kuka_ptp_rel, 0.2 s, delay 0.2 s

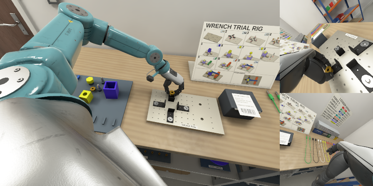R joints 145 50 -123 100 94 -65 46, 537 -279 345, 1 1 -100, 100 0 1, 96, tips 15 -12 123, 21 106 124, 4 106 125. L joints 98 62 -119 100 103 -25 -24, 494 270 38, 3 -3 -100, -65 76 -4, 18, tips 16 -29 124, 24 -62 126, 5 -62 124. Torso joints 345. Base. Head 50 50. Camera 105 59 517, 42 49 -76, 76 -65 0

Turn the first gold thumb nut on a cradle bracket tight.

R: PTP_REL {A1 0.03, A2 0.06, A3 0.00, A4 0.04, A5 -0.01, A6 -0.01, A7 -0.01}
L: PTP_REL {A1 -4.37, A2 -2.33, A3 6.61, A4 -6.76, A5 8.82, A6 -10.40, A7 -18.28}
L: GRIP(1.7)
L: SET_thumb({thumb_x -1.8, thumb_y 3.0, thumb_z 1.9})
L: SET_middle({middle_x 0.6, middle_y -1.7, middle_z 1.0})
